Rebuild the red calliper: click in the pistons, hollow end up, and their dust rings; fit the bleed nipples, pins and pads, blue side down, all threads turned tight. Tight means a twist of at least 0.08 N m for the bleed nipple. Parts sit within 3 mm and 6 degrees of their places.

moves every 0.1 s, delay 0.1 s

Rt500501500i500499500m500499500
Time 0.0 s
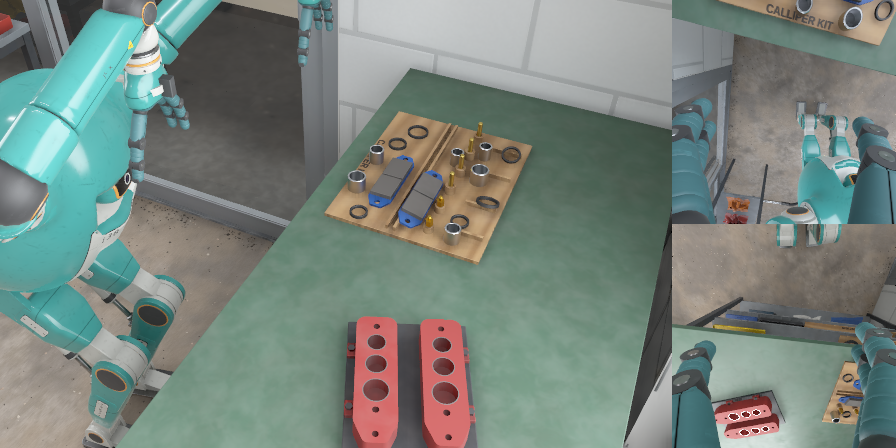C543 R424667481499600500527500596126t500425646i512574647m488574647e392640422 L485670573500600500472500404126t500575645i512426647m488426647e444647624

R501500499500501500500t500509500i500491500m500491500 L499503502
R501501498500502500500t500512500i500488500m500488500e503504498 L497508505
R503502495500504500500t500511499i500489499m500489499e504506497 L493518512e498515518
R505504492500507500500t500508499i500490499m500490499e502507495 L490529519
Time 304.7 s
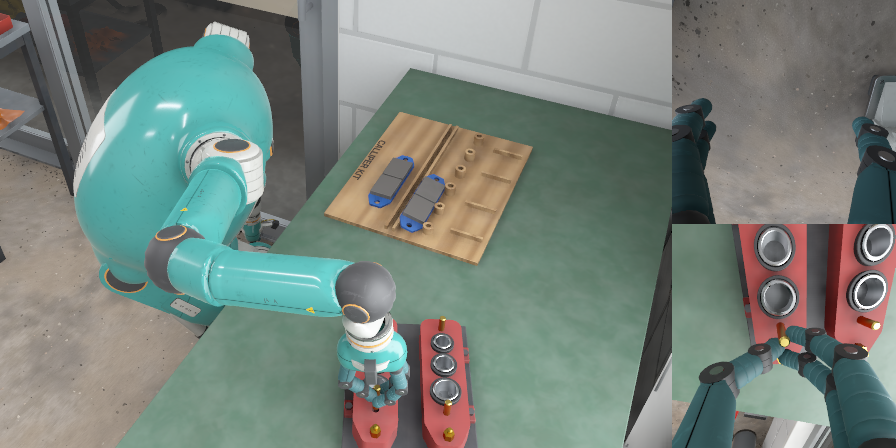C543 R509710392509599507599491493000t500492645i512509647m488501644e441673422 L434893644501600500509500400126t500575645i512426647m488426647e411765660

R500505500
R500500500
hold
hold
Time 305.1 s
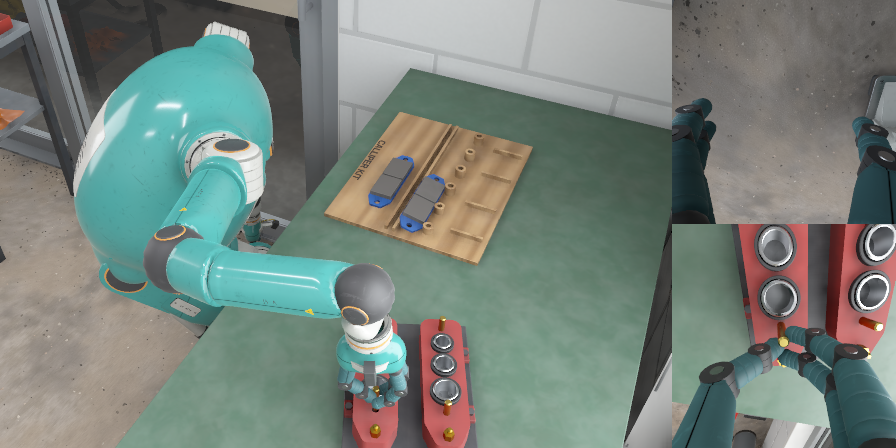C543 R509710393509599507599491493000t500492645i512509647m488501644e441673422 L434893644501600500509500400126t500575645i512426647m488426647e411765660

hold
hold
hold
R501498500
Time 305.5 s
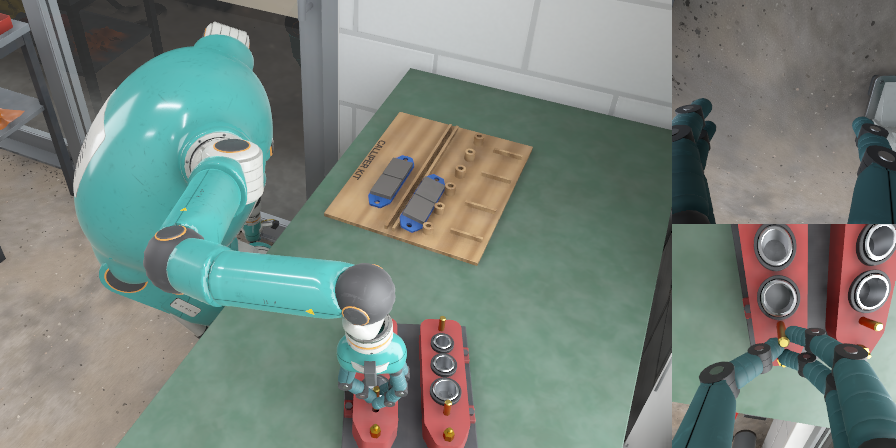C543 R509710393509599507599491493000t500491645i512509647m488501644e441673422 L434893644501600500509500400126t500575645i512426647m488426647e411765660

R501495499
R500494499501500500500
R500494500
R500496500
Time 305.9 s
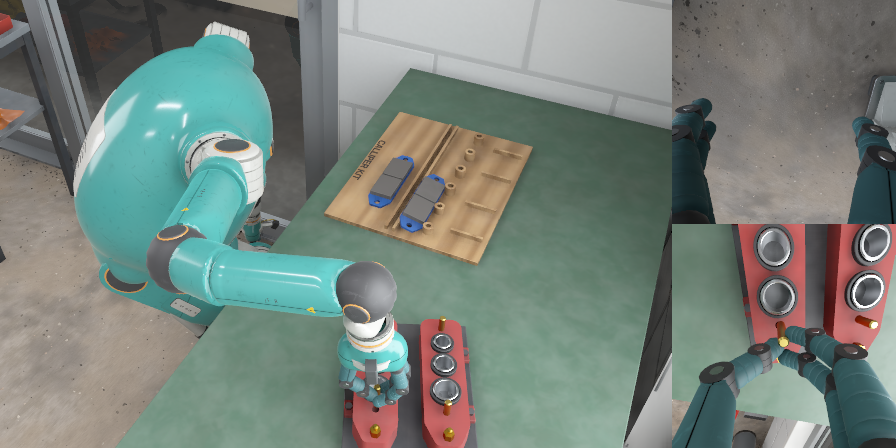C543 R509709392509599508599491493000t500491645i512509647m488501644e442672422 L434893644501600500509500400126t500575645i512426647m488426647e411765660

hold
hold
hold
R499502499
R498503498
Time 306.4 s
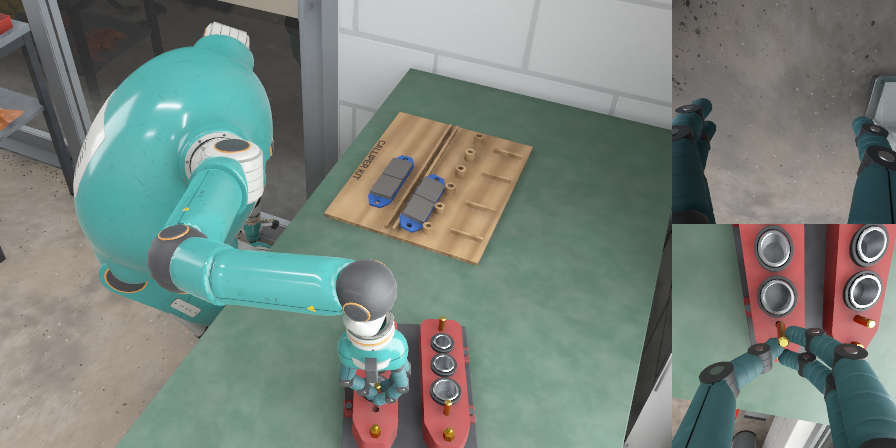C543 R509708392509599508599491493000t500491645i512509647m488501644e442672422 L434893644501600500509500400126t500575645i512426647m488426647e411765660

R499504498
R500504499
R500504500
R499505500
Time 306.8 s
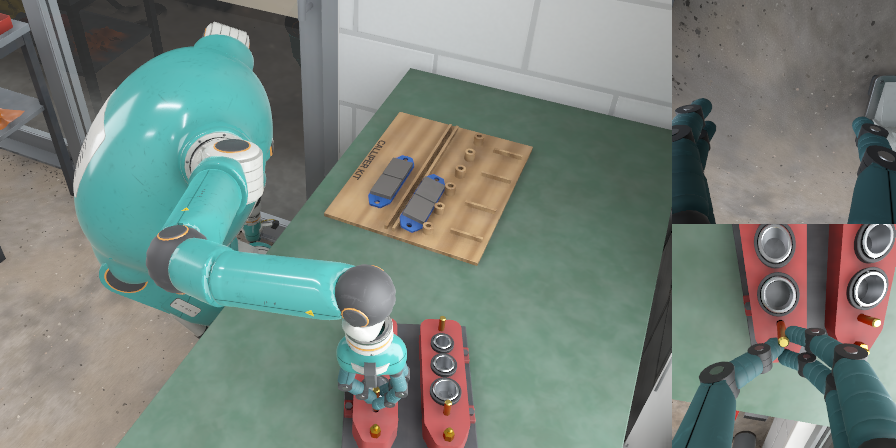C543 R509710392509599508599491493000t500491645i512509647m488501644e442672422 L434893644501600500509500400126t500575645i512426647m488426647e411765660

R500505500
R500505500
R500505500
R500505500
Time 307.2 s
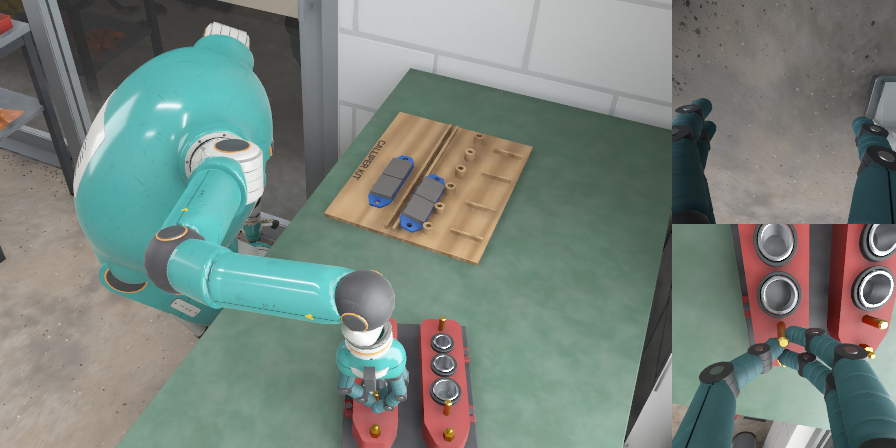C543 R509712392509599508599491493000t500491645i512509647m488501644e441673422 L434893644501600500509500400126t500575645i512426647m488426647e411765660

R500505501
R500505500
R500504500
R500504500
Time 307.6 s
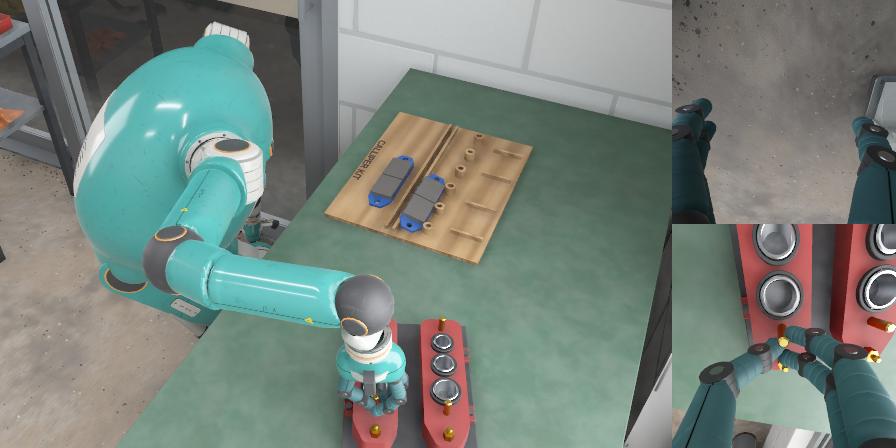C543 R509714392509599508599491493000t500491645i512509647m488501644e440673422 L434893644501600500509500400126t500575645i512426647m488426647e411765660

R500505500
R500505500
R500503500
hold
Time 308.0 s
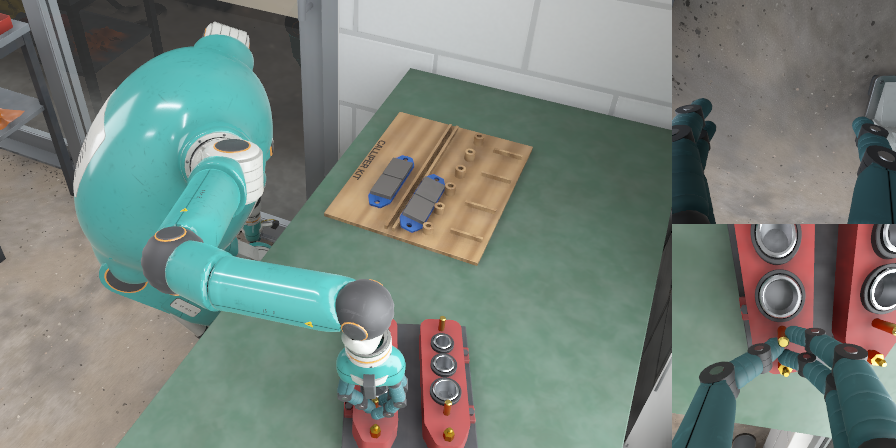C543 R509716392509599508599491493000t500491645i512509647m488501644e440673422 L434893644501600500509500400126t500575645i512426647m488426647e411765660

hold
R500499500t500507497i500489496
R500498500t500502499i500496499m500499500
R500498500t500499500i500501500m500501500
R500497500t500498500i500502499m500502500
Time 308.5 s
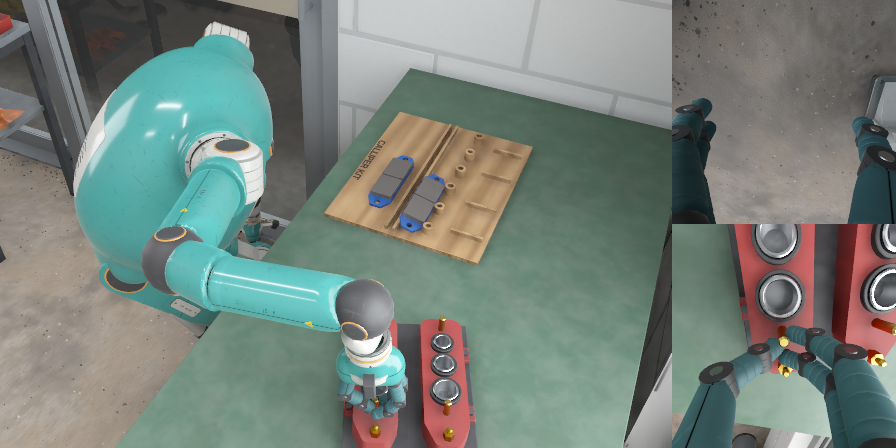C543 R509716392509599508599491493000t500491646i512510648m488501644e440673422 L434893644501600500509500400126t500575645i512426647m488426647e411765660

R500493500t500497500i500503499m500504500
R500488500t500496499i500504499m500505500
R500481500t500489500i500510500m500515502
R500477501500499500500t500482500i500517500m500523502
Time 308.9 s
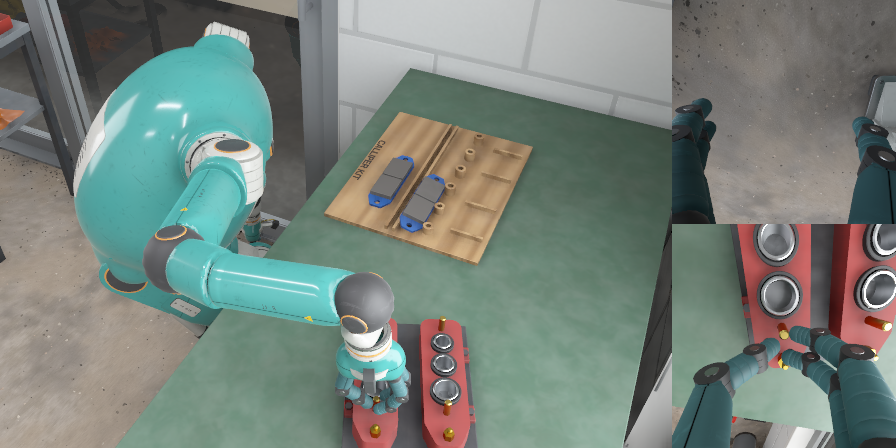C543 R509712392509599508599491493006t500487645i512514647m488506644e440672422 L434893644501600500509500400126t500575645i512426647m488426647e411765660

R501484505500497500500t500476500i500523500m500529502
R503493512500493500500t500476500i500523500m500528501
R508496529500482499500
R512496546500472499500e499505499
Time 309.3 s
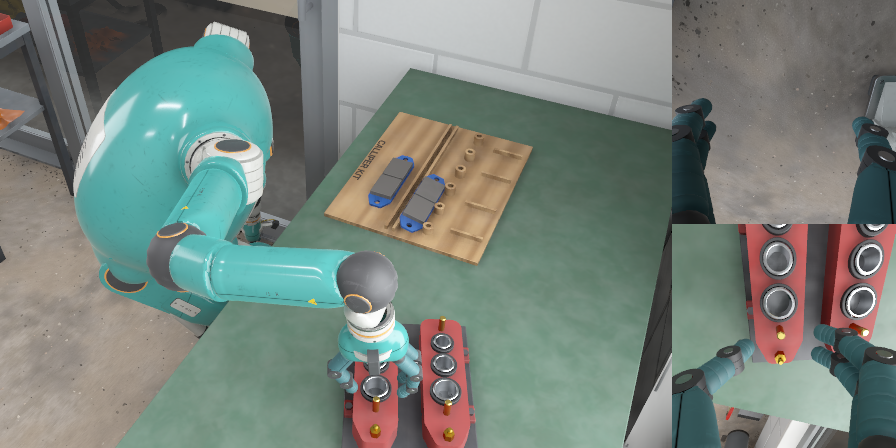C543 R510706394509599509600491499054t500463646i512536647m488534647e442671422 L434893644501600500509500400126t500575645i512426647m488426647e411765660

R515495558500465499500e505505498
R517495564500462498500e510503498
R517495566500461498500e516503498
R517496567500460498500
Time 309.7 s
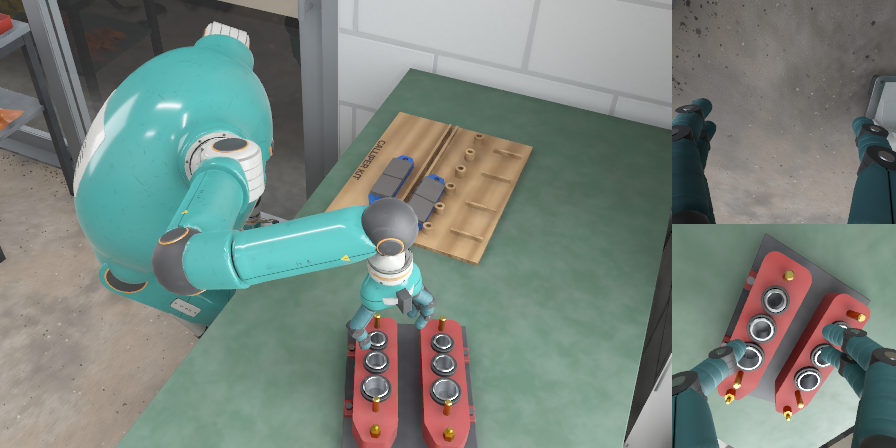C543 R516704421506599512585489551071t500455646i512543647m488543647e443673422 L434893644501600500509500400126t500575645i512426647m488426647e411765660

R517496566500460498500
R517497566500461498500
R517498566499461498500
R517500567499460498500
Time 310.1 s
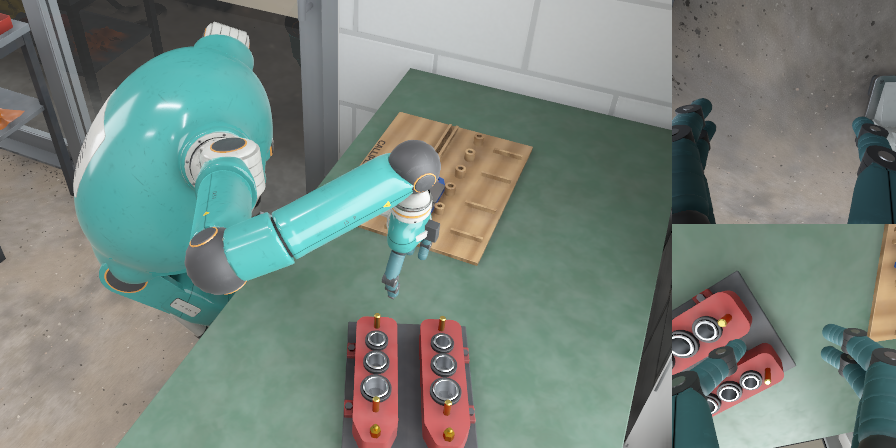C543 R524703449501599513541488590071t500455646i512544647m488544647e455673422 L434893644501600500509500400126t500575645i512426647m488426647e411765660

R517501567499461497500
R516501567499461497500
R516502566498461497500
R516504566498461497500e554494528
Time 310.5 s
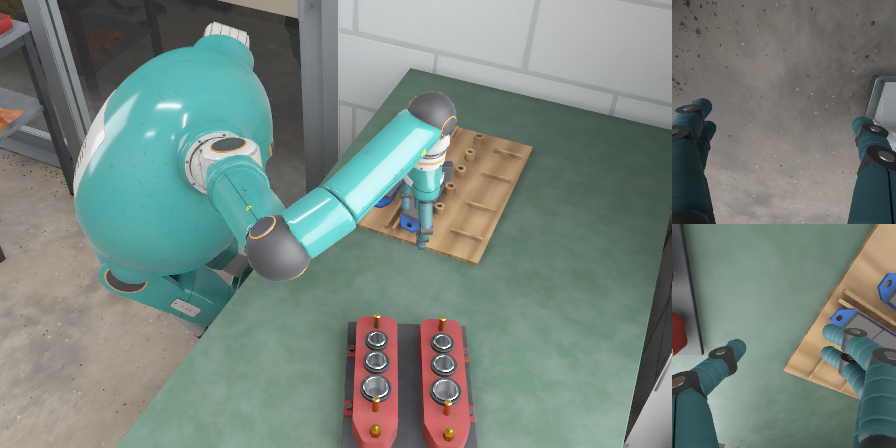C543 R531703478498600509483490598071t500455646i512544647m488544646e476671426 L434893644501600500509500400126t500575645i512426647m488426647e411765660

R517508567497461497500
R516513567497461497500
R515521564497462497500
R514526559497465497500
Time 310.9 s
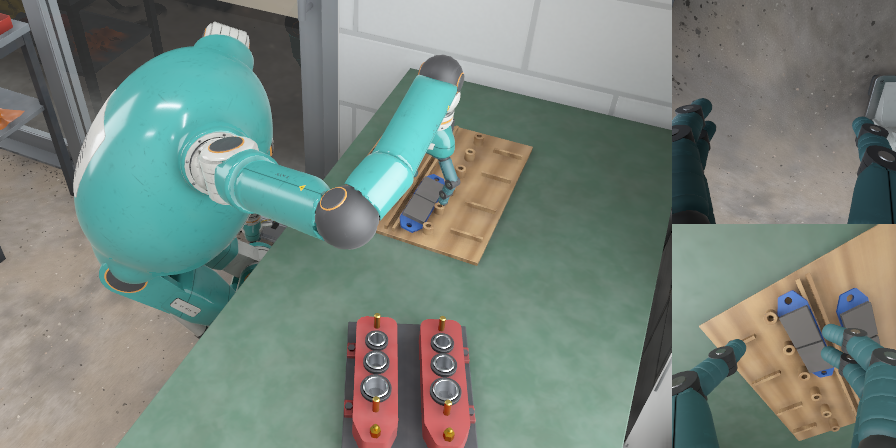C543 R538708506498600503431496573071t500455646i512544647m488544646e500670441 L434893644501600500509500400126t500575645i512426647m488426647e411765660

R511524545498474498500e530506533
R507519528499483498500
R503510513500492498500
hold
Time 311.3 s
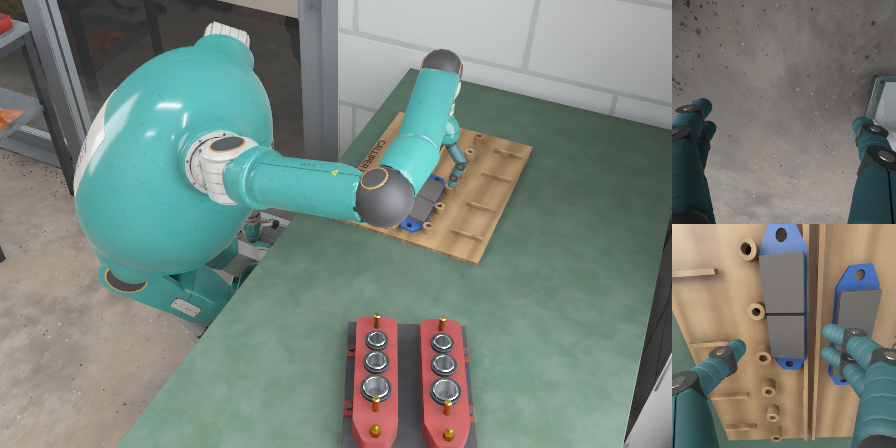C543 R543717523500600500410500544071t500455646i512544647m488544646e514673455 L434893644501600500509500400126t500575645i512426647m488426647e411765660

hold
hold
hold
R501509499503500506500
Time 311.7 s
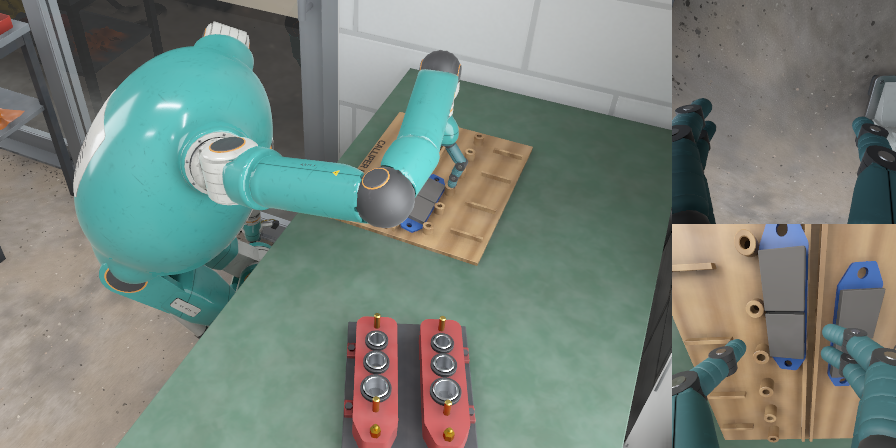C543 R543717523501600500410501544071t500455646i512544647m488544646e515673455 L434893644501600500509500400126t500575645i512426647m488426647e411765660

R502518499505500511500
R501522499506500513500
R499519501506500512500
R498513501504500508500
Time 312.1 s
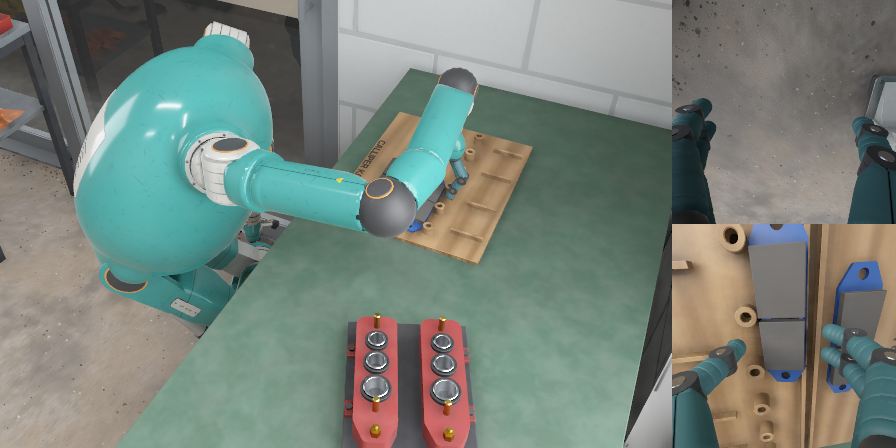C543 R543724523486599507411484544071t500455646i512544647m488544646e515678455 L434893644501600500509500400126t500575645i512426647m488426647e411765660

R498508501
R499504501
hold
R500502500
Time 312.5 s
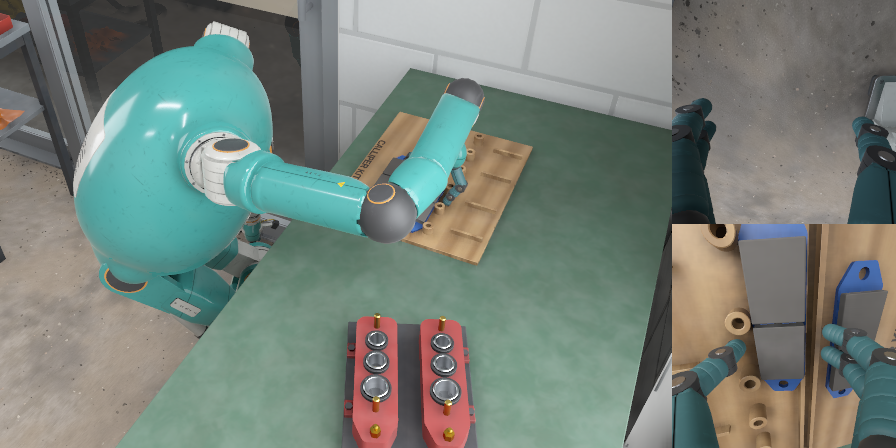C543 R542727523481598510412479543072t500455645i512544647m488544646e516680454 L434893644501600500509500400126t500575645i512426647m488426647e411765660

hold
Rt500504500i500496500m500496500
R500501500t500505500i500495500m500495500
R500500500t500505500m500495500
Rt500505500i500495500m500495500
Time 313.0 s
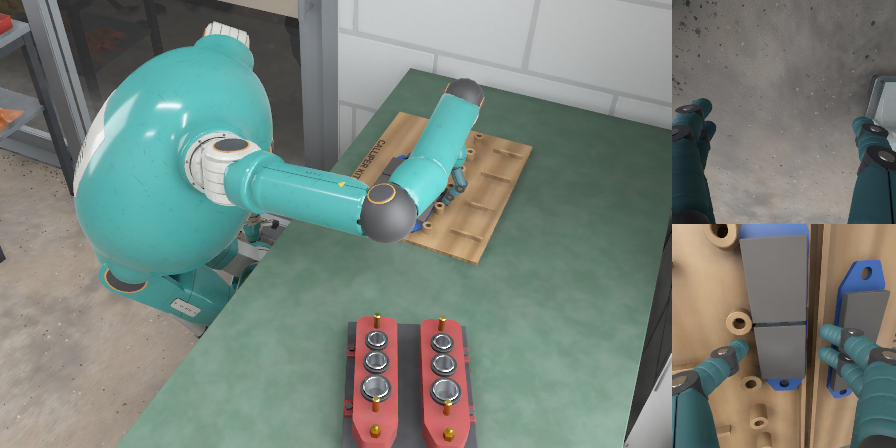C543 R542727523481598510412479543065t500458645i512540647m488540647e516680454 L434893644501600500509500400126t500575645i512426647m488426647e411765660

Rt500505500i500495500m500495500
Rt500505500i500495500m500495500
Rt500505500i500495500m500495500
Rt500505500i500495500m500495500
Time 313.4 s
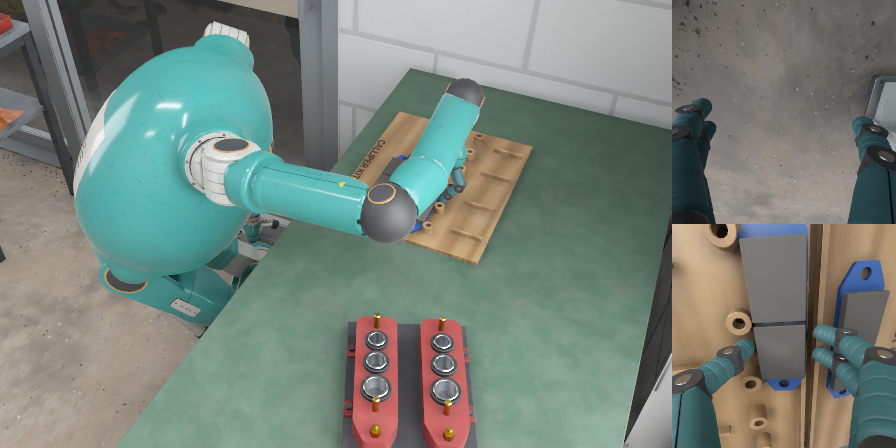C543 R542727523481598510412479543054t500464645i512535647m488535647e516680454 L434893644501600500509500400126t500575645i512426647m488426647e411765660

Rt500505500i500494500m500495500
Rt500501500i500494500m500495500
R499500500t500499500i500494500m500495500
Ri500494500m500495500
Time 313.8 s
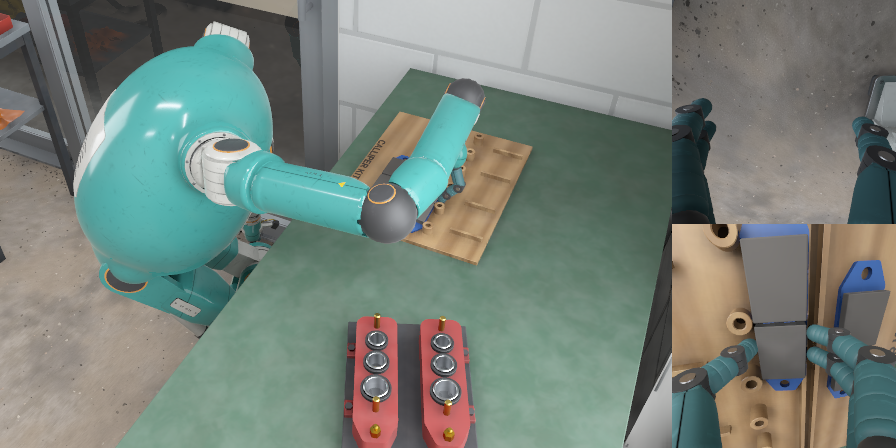C543 R542727523481598510412479543045t500467646i512528647m488529647e516680454 L434893644501600500509500400126t500575645i512426647m488426647e411765660

Ri500494500m500495500
Ri500499499m500495500
Rt500508499i500494498m500495499
Rt500523493i500483494m500485495
Rt500536486i500473490m500475490
Rt500538483i500470487m500472488
Rt500538484i500469487m500471488
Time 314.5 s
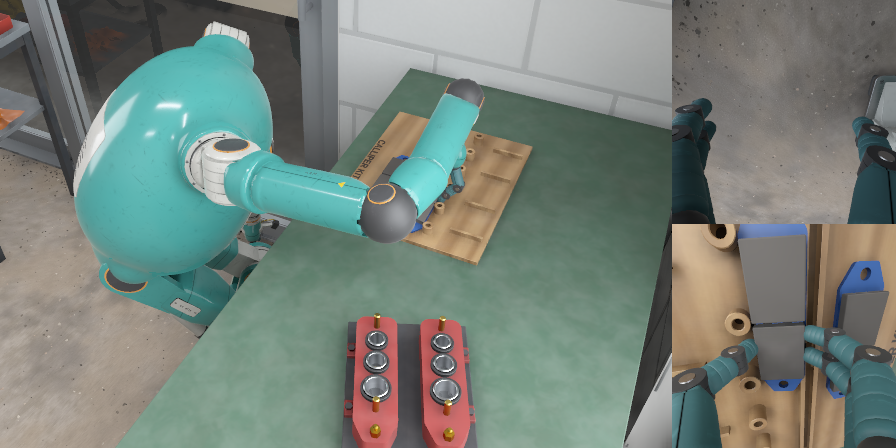C543 R542727523481598510412479543040t500467645i512525647m488525647e516680454 L434893644501600500509500400126t500575645i512426647m488426647e411765660

Rt500537484
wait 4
R500499500
hold
hold
R500491500
R500483500
R500475500500501500500
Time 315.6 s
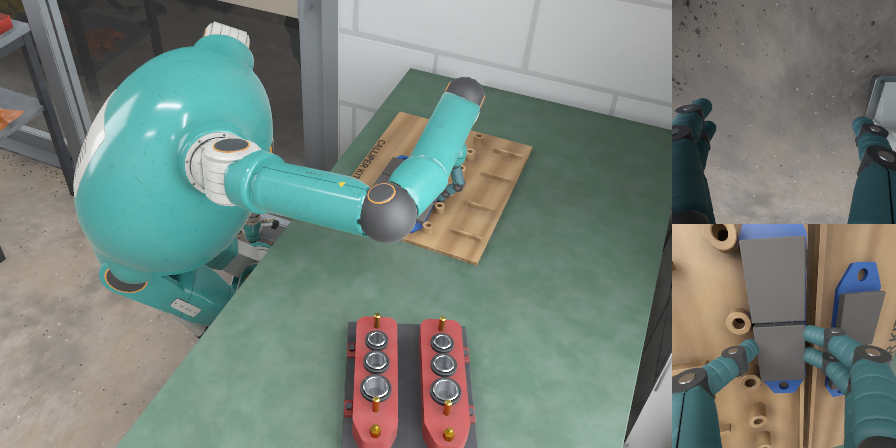C543 R542725523481598510412478543039t500468645i512525646m488525646e516680454 L434893644501600500509500400126t500575645i512426647m488426647e411765660

R500470497500503500500e497486501
R500466484500510501500e490484492
R499464469500520502500e480486479
R498464451500532503500e468487467
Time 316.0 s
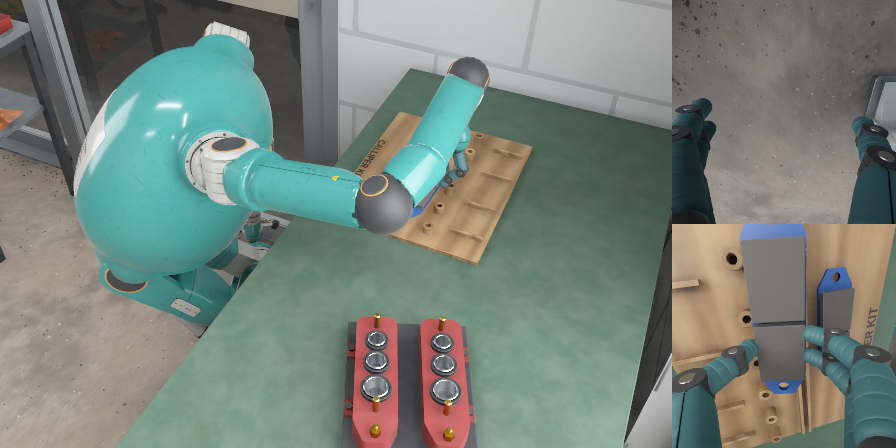C543 R542712519481598512418478552039t500468645i512524646m488525646e514675453 L434893644501600500509500400126t500575645i512426647m488426647e411765660

R497466438500540504500e459489461
R497474432500544504500e455494461
R497484432500545505500e454498465
R497492432499546505500
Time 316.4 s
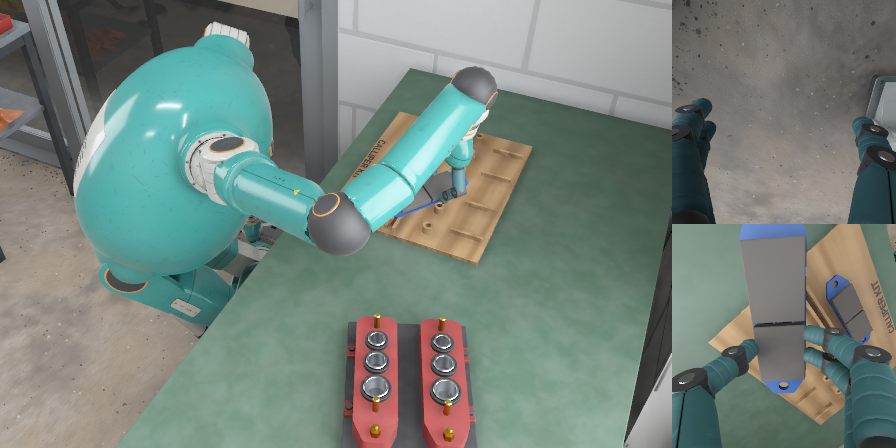C543 R540700493487597522462474589039t500468645i512524646m488525646e497671438 L434893644501600500509500400126t500575645i512426647m488426647e411765660

R496495431498546506500
R496498431497545506500
R497499432496545506500
R497500433496545506500
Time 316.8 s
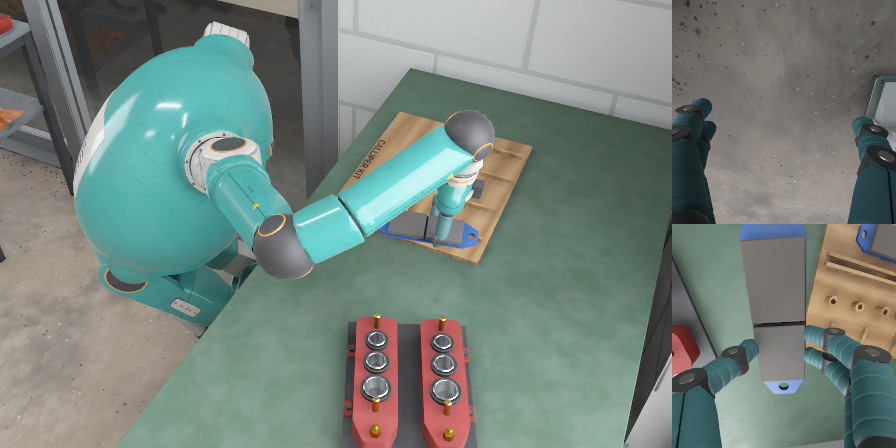C543 R539699467495596526521475595039t500468645i512524646m488525646e478671427 L434893644501600500509500400126t500575645i512426647m488426647e411765660

R497501433496545507500
R497502432495545507500
R497503433494545507500
R497504434493544508500
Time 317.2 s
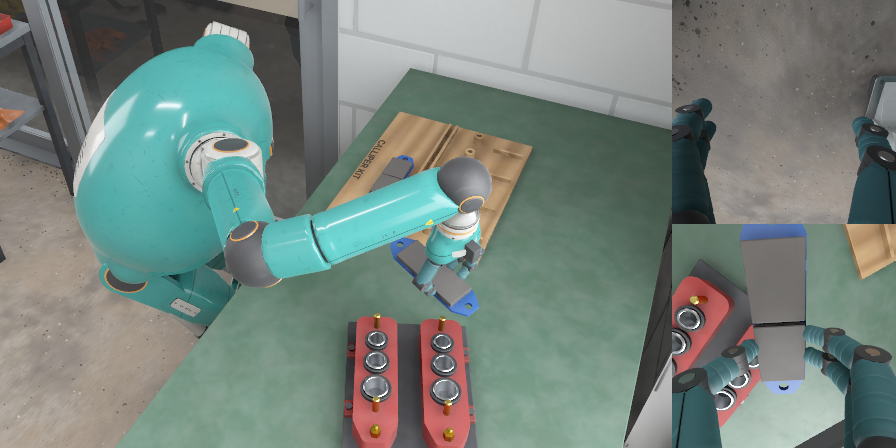C543 R538700434502598520583487554039t500468645i512524646m488525646e468672424 L434893644501600500509500400126t500575645i512426647m488426647e411765660

R497505437493542508500
R499505449494535506500
R499503463495525504500
R500500480497513502500
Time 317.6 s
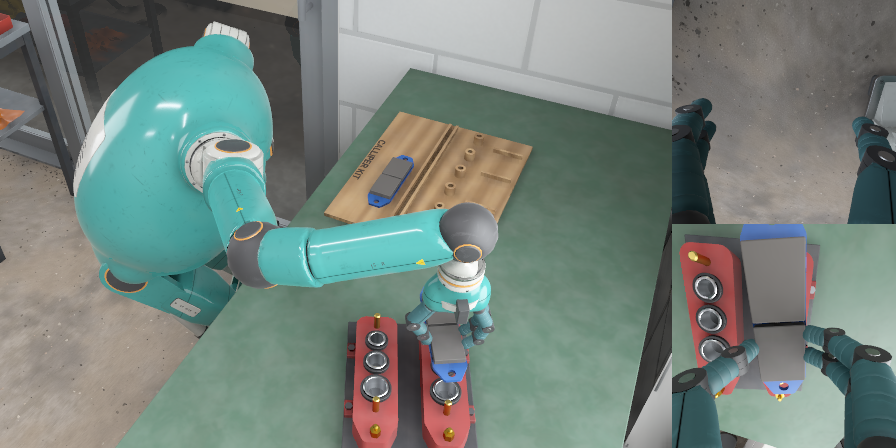C543 R536702410501599511600499501039t500468645i512525646m488525646e469672424 L434893644501600500509500400126t500575645i512426647m488426647e411765660

R501499494499504501500
hold
R501499501500500500500
R500501501
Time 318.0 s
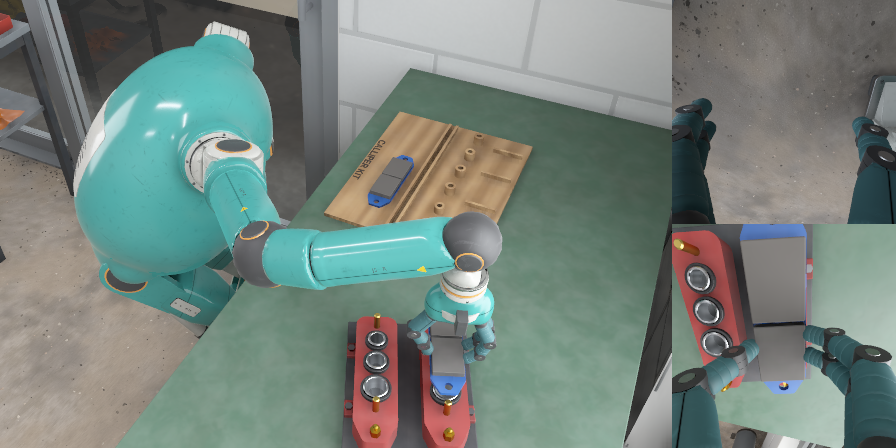C543 R536702406500600509600500493039t500468645i512525646m488525646e471672425 L434893644501600500509500400126t500575645i512426647m488426647e411765660

R500504500
R500509500
R500512501
R499509501
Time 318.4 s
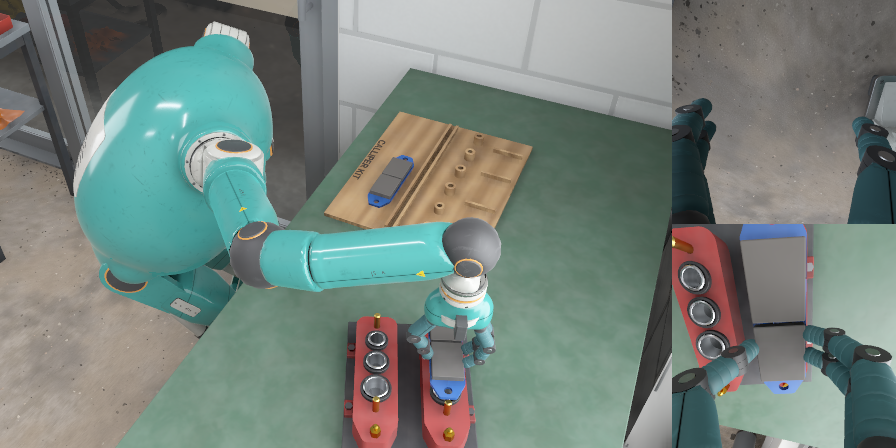C543 R536705406500600509600500493039t500468645i512525646m488525646e470672424 L434893644501600500509500400126t500575645i512426647m488426647e411765660

hold
R500498500
hold
hold
R502500501498499500500
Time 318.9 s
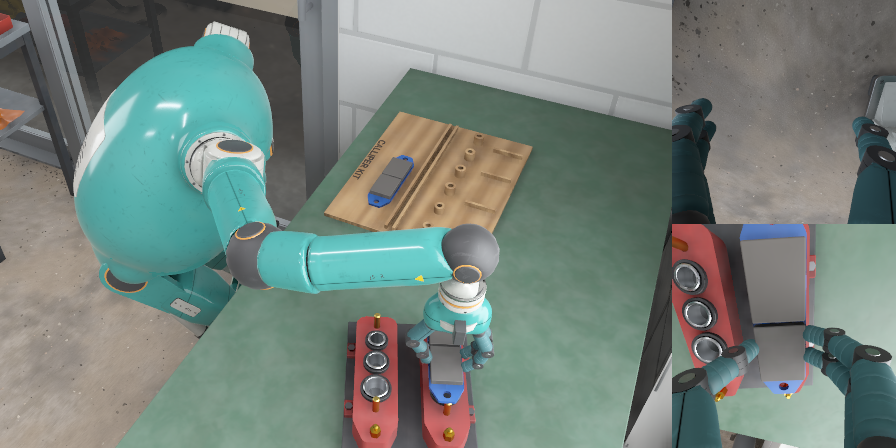C543 R536707406500600509600500493039t500468645i512525646m488525646e469672424 L434893644501600500509500400126t500575645i512426647m488426647e411765660

R504501501497499500500
R503502501
R500503500499500500500
R499503500
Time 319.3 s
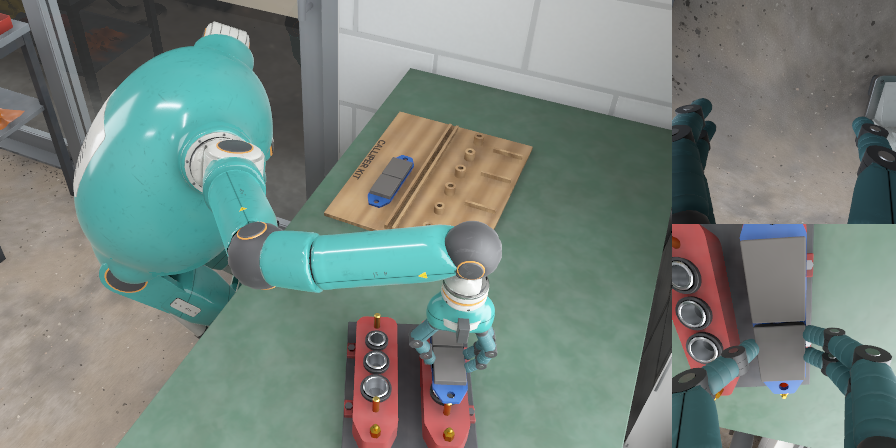C543 R537708406500600506600500494039t500468645i512525646m488525646e470673424 L434893644501600500509500400126t500575645i512426647m488426647e411765660

R499502500
R500503500
R500504500
R500504500
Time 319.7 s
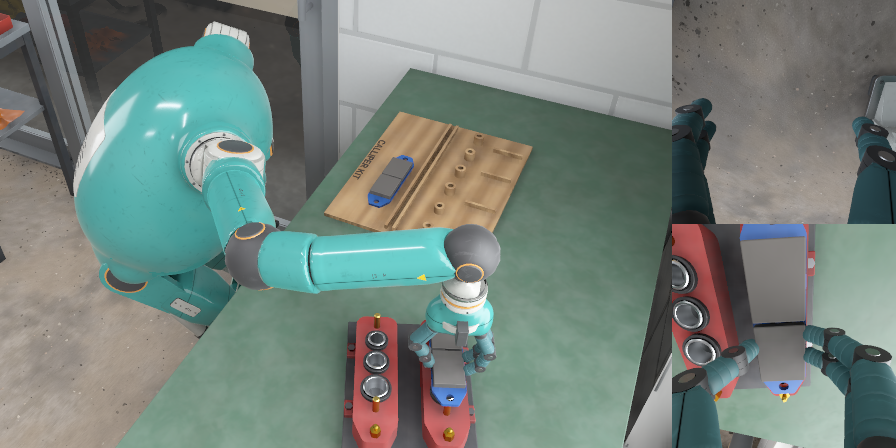C543 R537710406500600505600500494039t500468645i512525646m488525646e469673424 L434893644501600500509500400126t500575645i512426647m488426647e411765660

R500503500
R500503500
R499504501i500469488m500470488
R499504501
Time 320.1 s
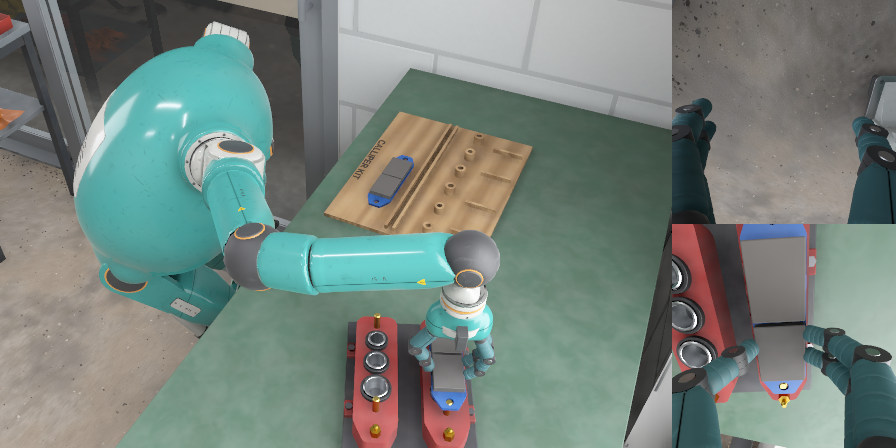C543 R537712406500600505600500494039t500468645i512525646m488525646e468673424 L434893644501600500509500400126t500575645i512426647m488426647e411765660

R500503500
R500503500
R500504500
hold
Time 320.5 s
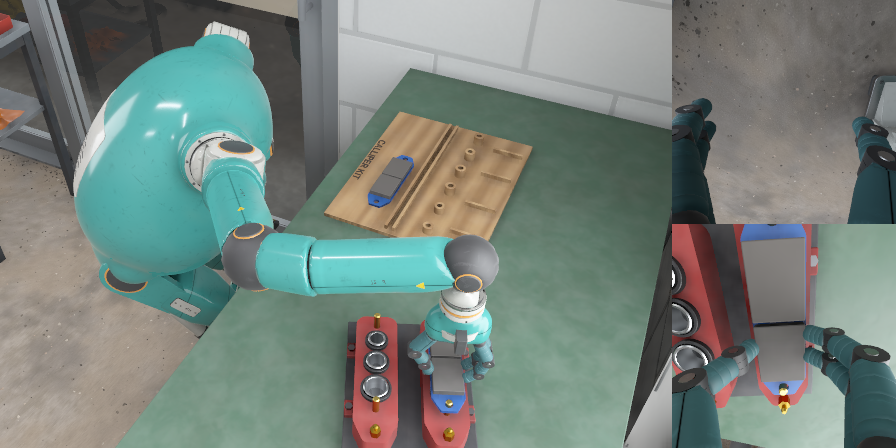C543 R537714406500600505600500494039t500468645i512525647m488525646e467673423 L434893644501600500509500400126t500575645i512426647m488426647e411765660

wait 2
Rt500522493i500482494m500483494
Rt500502500i500498500m500498500
R500497500t500499500i500501500m500501500
R500495500t500498500i500502500m500502500
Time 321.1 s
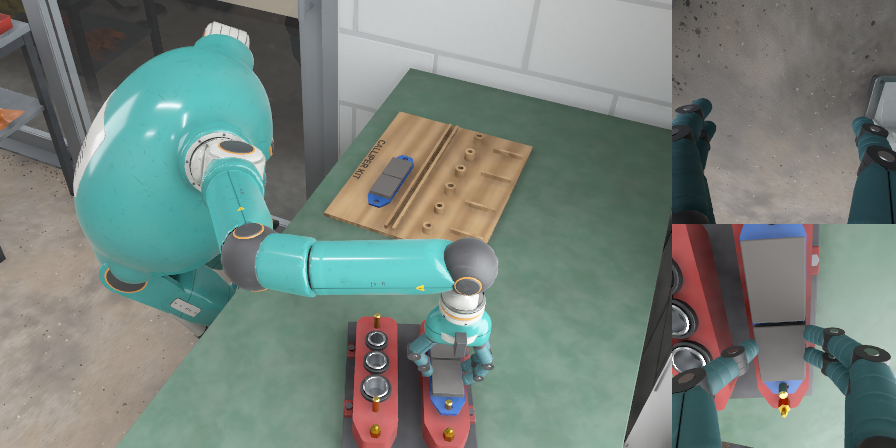C543 R537715406500600505600500494041t500467645i512525647m488525646e467673423 L434893644501600500509500400126t500575645i512426647m488426647e411765660

R500492500t500497500i500503500m500503500
R499489500t500494500i500510499m500510500
R500486500t500495500i500510499
R500485501t500499500
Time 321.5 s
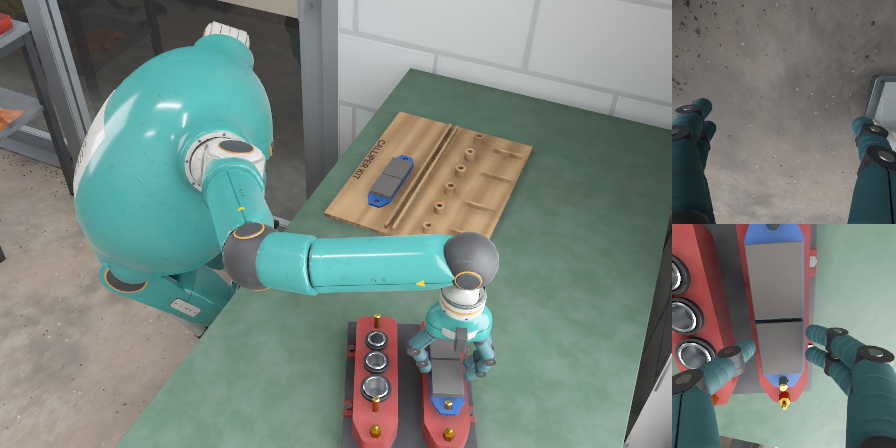C543 R537712406501600505600500494049t500463645i512530647m488530647e468673424 L434893644501600500509500400126t500575645i512426647m488426647e411765660

R500490506i500503500
R499495513500501500500
R497496529499503500500
R495496546499504500500
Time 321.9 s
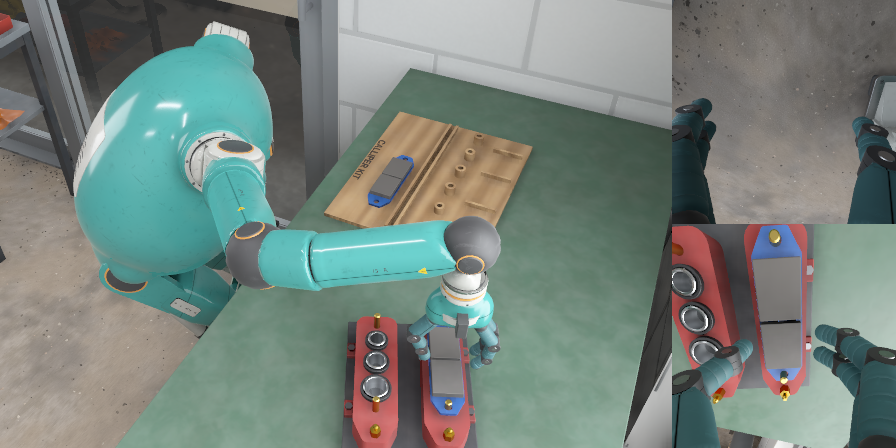C543 R537707409500600505600500494058t500462645i512537647m488536647e468672424 L434893644501600500509500400126t500575645i512426647m488426647e411765660

R494495558500505500500
R494495564500506501500
R494495566500506501500
R493496567501506500500
